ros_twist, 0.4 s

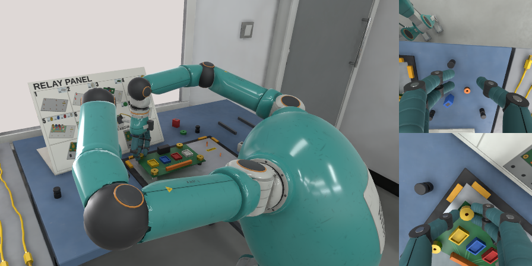R 511 20 46, 0 0 -100, 19 -98 0, 18, tips 0 -18 145, 12 17 146, -12 16 146. L 419 309 116, 1 -1 -100, 50 87 0, 37, tips 0 27 145, 12 -26 147, -12 -26 147. Base. Camera -17 804 623, 33 -82 -46, -91 -41 8

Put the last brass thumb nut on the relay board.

right_twist: {linear: {x: -0.001, y: 0.000, z: 0.003}, angular: {x: 0.00, y: 0.00, z: 0.00}}
right_gripper: {position: 0.021}
right_thumb: {thumb_x: 0.000, thumb_y: 0.000, thumb_z: 0.000}
right_index: {index_x: 0.000, index_y: 0.000, index_z: -0.002}
right_middle: {middle_x: 0.000, middle_y: 0.004, middle_z: -0.002}
left_twist: {linear: {x: 0.000, y: 0.000, z: 0.000}, angular: {x: 0.00, y: 0.00, z: 0.00}}
left_gripper: {position: 0.037}
left_thumb: {thumb_x: 0.000, thumb_y: 0.000, thumb_z: 0.000}
left_index: {index_x: 0.000, index_y: 0.000, index_z: 0.000}
left_middle: {middle_x: 0.000, middle_y: 0.000, middle_z: 0.000}
cmd_vel: {linear: {x: 0.000, y: 0.000}, angular: {z: 0.000}}
